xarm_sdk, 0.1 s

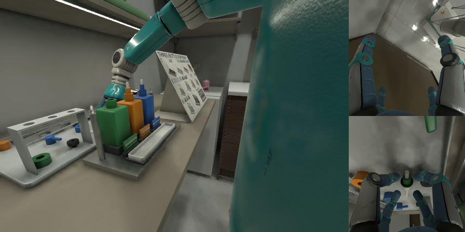R 559 -372 29, 6 39 -92, -61 74 28, 38, tips 0 -26 123, 26 0 123, 0 26 123, -25 0 123. L 359 397 277, 0 0 -100, 0 -100 0, 126, tips 0 73 123, 73 0 123, 0 -73 123, -73 0 123. Base. Head -60 20. Camera 124 -80 221, 47 -81 -35, -86 -51 0
right.set_servo_cartesian([558.6, -371.6, 28.9, 163.3, 16.5, -145.2])
right.set_gripper_position(257)
right.move_thumb(0.0, -25.6, 122.8)
right.move_index(25.9, 0.0, 123.2)
right.move_middle(0.0, 25.9, 123.1)
right.move_ring(-25.4, 0.0, 122.8)
left.set_servo_cartesian([358.7, 397.2, 277.3, 180.0, 0.2, -0.1])
left.set_gripper_position(850)
left.move_thumb(0.0, 72.7, 123.1)
left.move_index(72.8, 0.0, 123.1)
left.move_middle(0.0, -72.8, 123.1)
left.move_ring(-72.8, 0.0, 123.1)
base.move(0.0, 0.0, 0.0)
head.move(-59.5, 20.5)

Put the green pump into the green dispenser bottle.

right.set_servo_cartesian([558.9, -370.8, 24.4, 163.3, 16.6, -145.2])
right.set_gripper_position(259)
right.move_thumb(0.0, -25.3, 122.7)
right.move_index(25.9, 0.0, 122.6)
right.move_middle(0.0, 25.4, 123.6)
left.set_servo_cartesian([358.4, 397.2, 277.4, 180.0, 0.2, -0.1])
